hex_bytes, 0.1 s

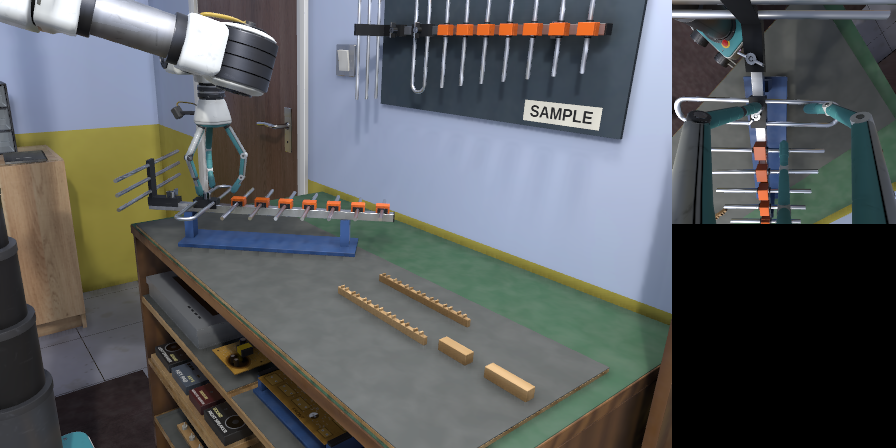R -274 327 1239, 0 100 -1, 59 1 81, 73, tips 0 -46 200, 36 20 199, -36 21 199. Base. Camera 453, 1 32 95, 100 -2 0

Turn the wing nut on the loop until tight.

800800800800800800AB380081F7F8800800800800800800800800800
